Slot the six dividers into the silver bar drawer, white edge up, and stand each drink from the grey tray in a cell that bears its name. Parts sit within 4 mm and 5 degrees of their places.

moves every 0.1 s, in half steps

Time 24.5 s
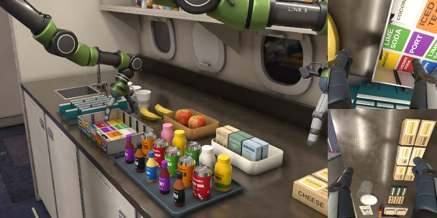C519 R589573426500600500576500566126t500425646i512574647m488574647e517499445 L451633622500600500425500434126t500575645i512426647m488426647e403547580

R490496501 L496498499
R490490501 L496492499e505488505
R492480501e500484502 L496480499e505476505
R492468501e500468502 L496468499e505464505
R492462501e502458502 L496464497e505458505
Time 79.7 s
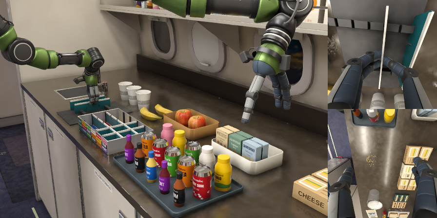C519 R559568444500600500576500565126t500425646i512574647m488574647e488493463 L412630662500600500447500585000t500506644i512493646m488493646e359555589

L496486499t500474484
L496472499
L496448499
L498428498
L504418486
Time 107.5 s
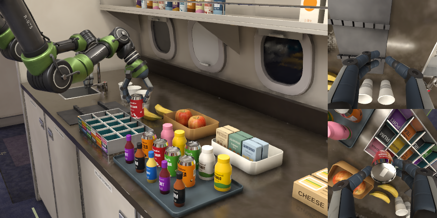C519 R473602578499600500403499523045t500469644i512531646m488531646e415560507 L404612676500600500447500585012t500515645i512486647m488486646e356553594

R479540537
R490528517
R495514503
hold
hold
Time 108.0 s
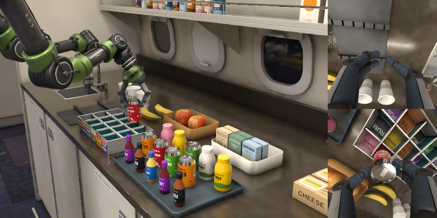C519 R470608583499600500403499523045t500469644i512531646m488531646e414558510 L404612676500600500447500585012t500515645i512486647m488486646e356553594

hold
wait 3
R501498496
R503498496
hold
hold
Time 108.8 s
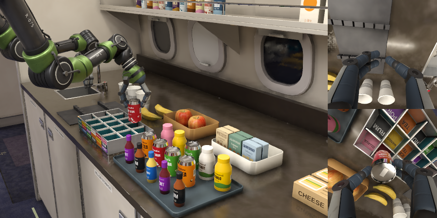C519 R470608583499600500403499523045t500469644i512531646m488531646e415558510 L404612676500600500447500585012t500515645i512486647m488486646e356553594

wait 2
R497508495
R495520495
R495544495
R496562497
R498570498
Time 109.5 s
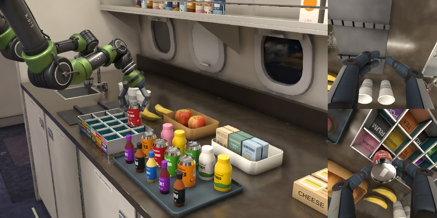C519 R470614583499600500403499523045t500469644i512531646m488531646e414559509 L403612676500600500447500585012t500515645i512486647m488486646e356553594

R498566498
R499550496
R499532496t500524493i500479494m500479494
R498516498
hold
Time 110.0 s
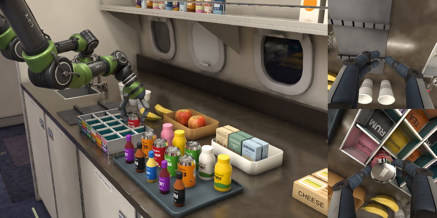C519 R470624583499600500403499523045t500469644i512531646m488531646e414558510 L404612676500600500447500585012t500515645i512486647m488486646e356553594

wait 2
R500500498t500518495i500484496m500484496
R501502496t500506499i500494499m500494499
Rt500499500i500501500m500501500
Rt500498500i500502500m500502500
R498488498t500497500i500503500m500503500
R499470496t500497500i500504500m500504500
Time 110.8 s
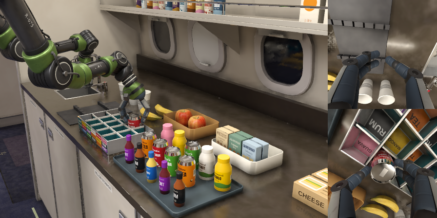C519 R470624583499600500403499523051t500466644i512534646m488534646e414558510 L403612676500600500447500585012t500515645i512486647m488486646e357553594

R501440494t500495500i500504500m500505500
R504420486t500496501m500503500
R518416460
R532426428
R549446396
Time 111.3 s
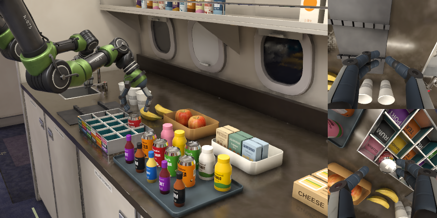C519 R472611578499600500403499523059t500461645i512537646m488537646e414560506 L403612676500600500447500585012t500515645i512486647m488486646e356553594

R559466377
R565482365
R567492362
R565496362
R565498362
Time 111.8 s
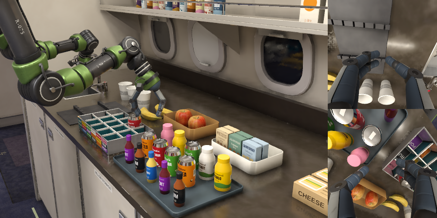C519 R486607550498600501403498522059t500461645i512537646m488537646e412565492 L404612676500600500447500585012t500515645i512486647m488486646e357553594

R565500364
R565500364498500498500
R565500364
R565500362
R567498362
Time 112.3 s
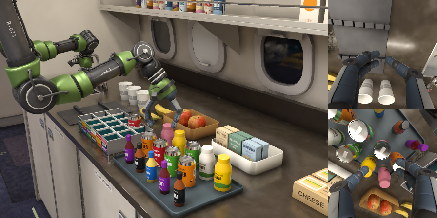C519 R499607523499600500403499522059t500461645i512537646m488537646e411567482 L404612676500600500447500585012t500515645i512486647m488486646e357553594

R565498362500500498500
R565498364
R565498365
R559498377498500498500
R551498392
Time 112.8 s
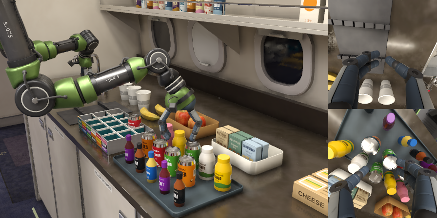C519 R512607497499600501403499522059t500461645i512537646m488537646e413567477 L404612675500600500447500585012t500515645i512486647m488486646e357553595

R538498416498500498500
R526498441
R515498466
hold
hold
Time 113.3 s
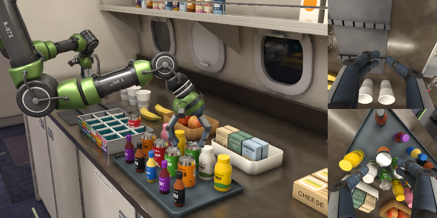C519 R517607487500600500403500522059t500461645i512537646m488537646e416566476 L404612675500600500447500585012t500515645i512486647m488486646e357553594

hold
hold
hold
hold
R496498501
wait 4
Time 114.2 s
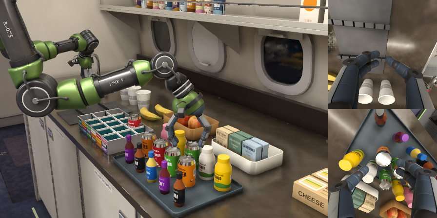C519 R517607487500600500403500522059t500461645i512537646m488537646e416566476 L404612675500600500447500585012t500515645i512486647m488486646e357553594

R496510499
R494522501
R494546501
R496564501
R496574499
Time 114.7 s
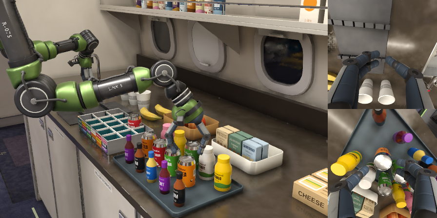C519 R516614487500600500403500522059t500461645i512537646m488537646e414566476 L404612675500600500447500585012t500515645i512486647m488486646e357553594

R498572500
R498558500
R498540500
R498522500
hold
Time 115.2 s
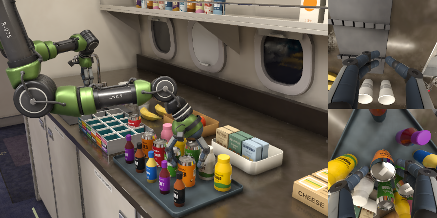C519 R516624488500600500403500522059t500461645i512537646m488537646e414566475 L404612675500600500447500585012t500515645i512486647m488486646e357553594

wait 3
Rt500508500i500492500m500492500
Rt500503500i500498500m500498500
Rt500511498i500491499m500491499
Rt500505500i500495500m500495500
Rt500499500i500500501
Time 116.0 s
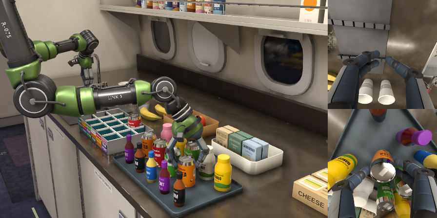C519 R516624488500600500403500522048t500467645i512532647m488531646e414566475 L404612675500600500447500585012t500515645i512486647m488486646e357553594

Rt500507499i500495499m500495499
Rt500518495i500487497m500488497
Rt500528491i500480495m500482495
R498492498m500482495
R498478498i500479495m500480495
R498454498
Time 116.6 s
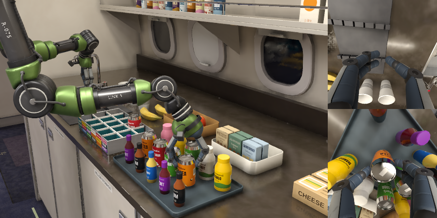C519 R516623487500600500403500522045t500469644i512532646m488530646e414566475 L404612675500600500447500585012t500515645i512486647m488486646e357553594

R498424500i500479494
R491398505
R482378516
R461380537
R439396560
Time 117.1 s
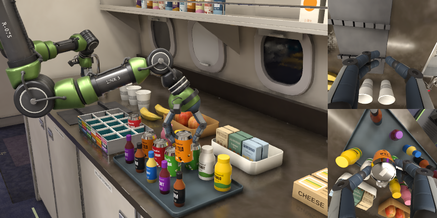C519 R513602491501600500403501522045t500469644i512532646m488530646e414566476 L404612675500600500447500585012t500515645i512486647m488486646e357553594

R418426582
R406454596
R399476603
R397490607502500502500
R397496607
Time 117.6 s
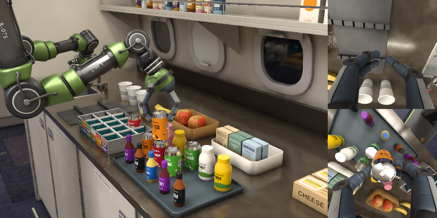C519 R497595508501600500403501522045t500469644i512532646m488530646e405568477 L404612676500600500447500585012t500515645i512486647m488486646e357553594

R397500607
R397500607
R397500607
R397498607502500502500
R395500607
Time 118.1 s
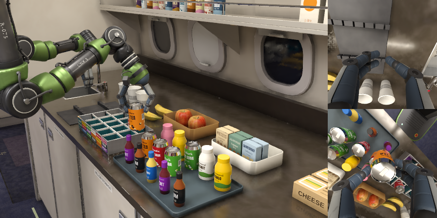C519 R474595532500600500403500522045t500469644i512532646m488530646e401568477 L404612676500600500447500585012t500515645i512486647m488486646e357553594

R395500607
R397502607
R397502607
R399506607
R404508600
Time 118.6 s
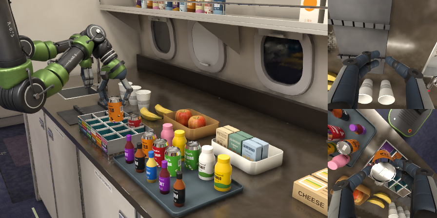C519 R454596554500600500403500522045t500469644i512532646m488530646e401567483 L404612676500600500447500585012t500515645i512486647m488486646e357553595

R415512587499500504500
R435514566
R456516542
R475512523
R487508508502500500500
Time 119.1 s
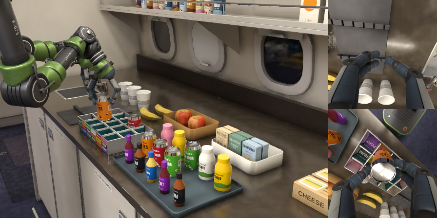C519 R443599566498600500403498522045t500469644i512532646m488530646e402566490 L403612676500600500447500585012t500515645i512486647m488486646e357553594

hold
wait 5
R501498496
hold
hold
hold
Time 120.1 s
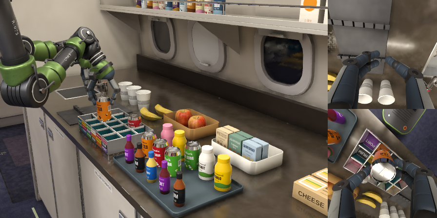C519 R443599566498600501403498523045t500469644i512532646m488530646e401566490 L404612676500600500447500585012t500515645i512486647m488486646e357553594

R500508498
R500520498
R500544498
R498564498
R498584498502500500500
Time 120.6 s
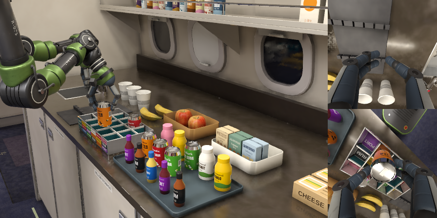C519 R443607566498600500403498523045t500469644i512532646m488530646e401567489 L403612676500600500447500585012t500515645i512486647m488486646e357553594

R499594496
R499588496
R501574496
R500550498
R500532498
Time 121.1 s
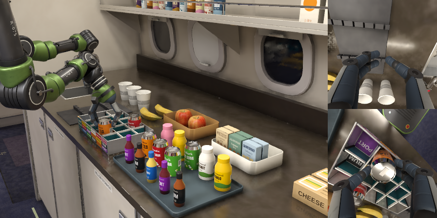C519 R443623566498600501403498523045t500469644i512532646m488530646e400567487 L404612676500600500447500585012t500515645i512486647m488486646e357553594

R498516498
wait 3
Rt500519495i500483496m500484496
R500500498t500506499i500494499m500495499
Rt500499500i500501500m500501500
Rt500498500i500502500m500502500
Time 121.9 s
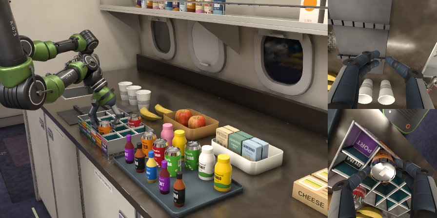C519 R443624566498600501403498523047t500468645i512533647m488531646e400567487 L403612676500600500447500585012t500515645i512486647m488486646e357553594

R498488498t500497500i500503500m500503500
R501470496t500496500i500504500m500504500
R501444496t500495500i500504500m500505500
R507426491
R524420471t500498501i500501500m500502500
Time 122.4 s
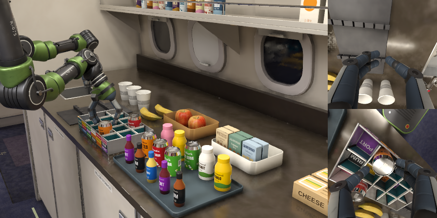C519 R443617566498600501403498522058t500462645i512537647m488537646e400567487 L404612676500600500447500585012t500515645i512486647m488486646e357553594

R547426450
R571446425
R589464409
R598480400498500498500
R601490397
